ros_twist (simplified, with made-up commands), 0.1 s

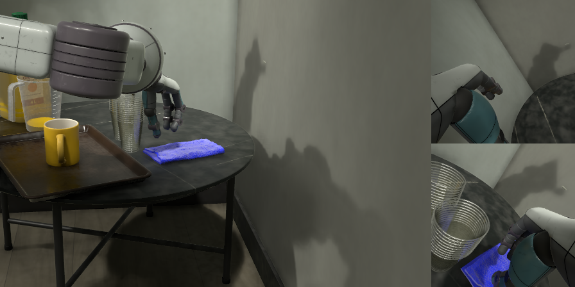R 860 -271 481, 9 0 -100, 96 25 9, 32, tips 21 32 153, 30 84 154, 6 84 154. L 790 100 855, 14 0 -99, -99 0 -14, 119, tips 21 14 152, 30 -130 154, 6 -130 154. Camera -138 -1476 1001, 66 67 -34, 72 -69 4

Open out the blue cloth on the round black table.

right_twist: {linear: {x: 0.061, y: 0.004, z: 0.012}, angular: {x: -0.04, y: 0.14, z: 1.00}}
right_gripper: {position: 0.032}
right_thumb: {thumb_x: 0.000, thumb_y: 0.000, thumb_z: 0.000}
right_index: {index_x: 0.000, index_y: 0.000, index_z: 0.000}
right_middle: {middle_x: 0.000, middle_y: 0.000, middle_z: 0.000}
left_twist: {linear: {x: 0.000, y: 0.000, z: 0.000}, angular: {x: 0.00, y: 0.00, z: 0.00}}
left_gripper: {position: 0.119}
left_thumb: {thumb_x: 0.000, thumb_y: 0.000, thumb_z: 0.000}
left_index: {index_x: 0.000, index_y: 0.000, index_z: 0.000}
left_middle: {middle_x: 0.000, middle_y: 0.000, middle_z: 0.000}
